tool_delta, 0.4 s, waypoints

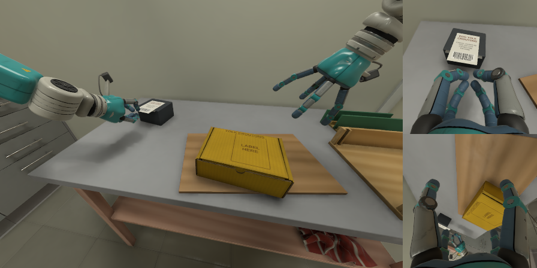R 260 139 333, -34 91 25, -60 0 -80, 126, tips 0 -73 123, 73 0 123, 0 73 123, -73 0 123. L -245 221 444, 27 54 80, 72 -66 20, 16, tips 0 17 121, 11 0 120, 0 -12 120, -11 0 120. Base. Head 17 35. Camera 321, 0 58 81, 100 0 0

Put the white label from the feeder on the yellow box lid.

R500500500500500500500t500499500i500500500m500500500r500500500 L514488525488504517510t500503502i508500504m500492504r492500504 B500500500 E497500
